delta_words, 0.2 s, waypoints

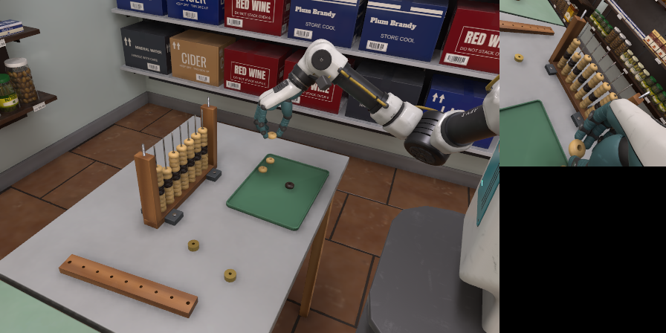R 81 486 869, 0 100 0, -99 0 -13, 18, tips 16 31 125, 21 65 125, 4 62 126, -13 59 121, -28 60 109. Base. Camera 650, 3 57 82, 100 -4 0

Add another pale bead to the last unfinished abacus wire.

R left 117 up 84 near 55 cw 2 close 15t500507498i500495499m500497499r500500500l500500500 B500500500
